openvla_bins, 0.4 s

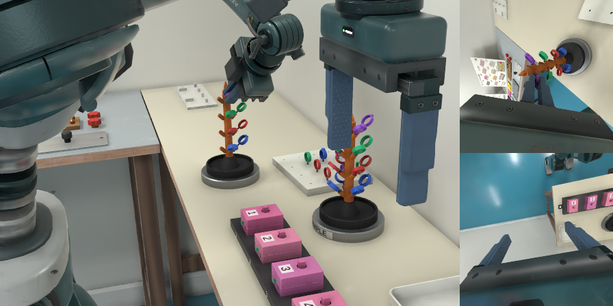R 117 5 488, 5 93 37, -27 -35 90, 110. L 2 -114 1162, -39 40 83, 20 92 -35, 8. Base. Camera 515, -5 -93 -37

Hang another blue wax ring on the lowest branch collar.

128 128 128 128 128 128 255 128 127 126 128 128 128 37 128 128 128
